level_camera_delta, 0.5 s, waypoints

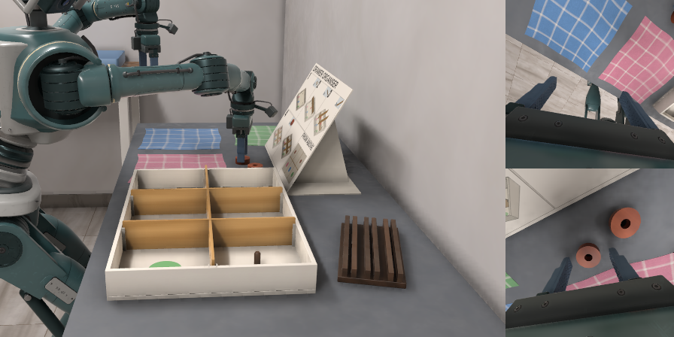R -20 494 1590, 0 100 0, -8 0 -100, 66. L -303 296 1722, 0 100 0, 42 0 -91, 110. Base. Camera 1321, 1 32 95, 100 -2 0

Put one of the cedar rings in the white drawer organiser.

R500509500500500500470 B500500500
